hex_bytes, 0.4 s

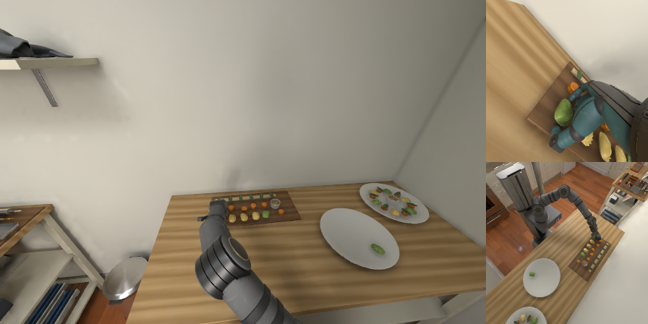R -109 678 569, 0 100 0, -5 0 100, 37, tips 13 5 95, 13 73 96, 5 37 62. Base. Camera 690, 0 52 85, 100 0 0

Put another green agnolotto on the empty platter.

80080A82E800800800AD48028537DD8017B77F0800800800800800800
